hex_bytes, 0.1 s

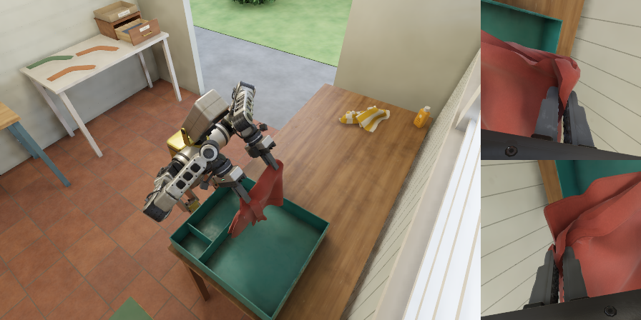R -22 789 533, 52 74 -41, -59 67 45, 7. L 85 790 674, 53 75 -40, 59 -67 -45, 8. Base. Camera 1180, -4 74 67, 100 5 0

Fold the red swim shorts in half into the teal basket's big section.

800800800800800800F3F800800800800800800F2F800800800
